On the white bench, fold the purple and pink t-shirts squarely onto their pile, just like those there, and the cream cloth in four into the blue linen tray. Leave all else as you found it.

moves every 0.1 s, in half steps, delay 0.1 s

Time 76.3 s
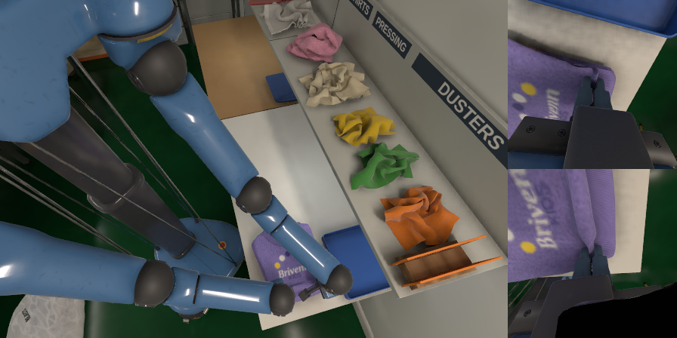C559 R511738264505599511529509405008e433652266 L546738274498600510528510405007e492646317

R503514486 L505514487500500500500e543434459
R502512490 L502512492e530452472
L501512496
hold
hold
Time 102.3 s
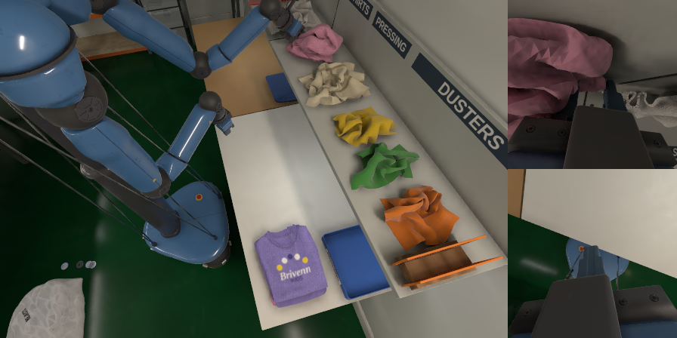C559 R462704417511597523570509429000e413668339 L545648493564568536447504585037e441649455

hold
hold
hold
hold
L500506502500500502494
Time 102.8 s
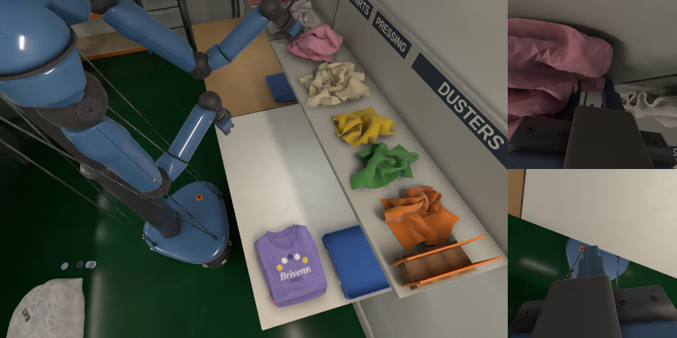C559 R462704417511597523570509429000e413668339 L545648493564568536448504585032e441649455

hold
L500506502500500502495
L500504502
L500504502501498502494
L500506502
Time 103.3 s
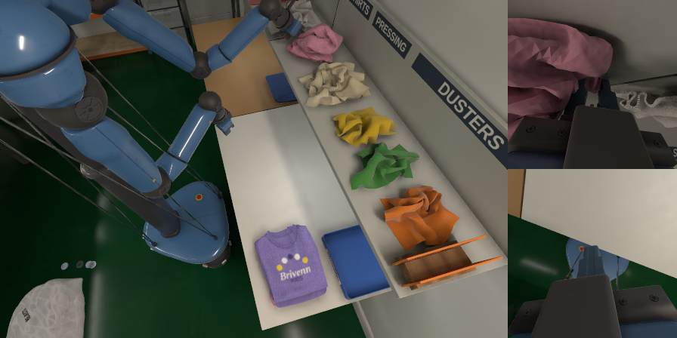C559 R462704417511597523570509429000e413668339 L545648493564568536448504585016e441649455

L500506502500500500494
hold
L500506502500500502495
L500506502500500502495
hold
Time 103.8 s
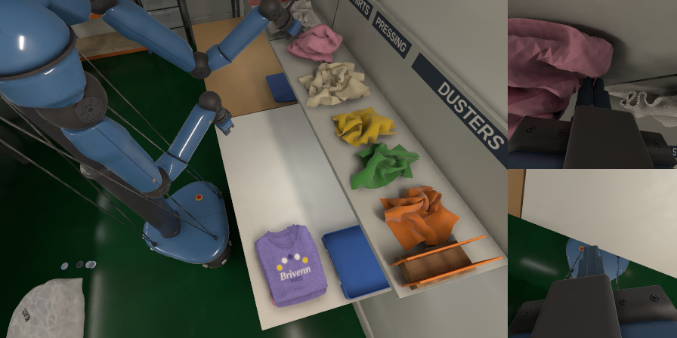C559 R462704417511597523570509429000e413668339 L545648493564568536447504585005e441649455

hold
hold
L500508502500500502490
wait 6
L500506502
hold
hold
L498492500500500498500
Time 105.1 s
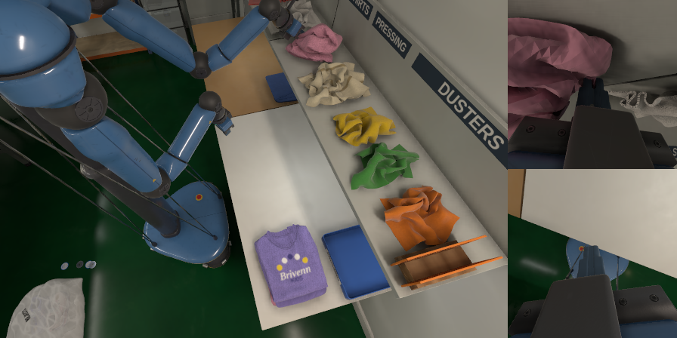C559 R462704417511597523570509429000e413668339 L545648493564568536448504585004e441649455

L497474495500502492500
L496450491500504484500
L492432490501506480500
L491428487501506478500
L491428485501506478500
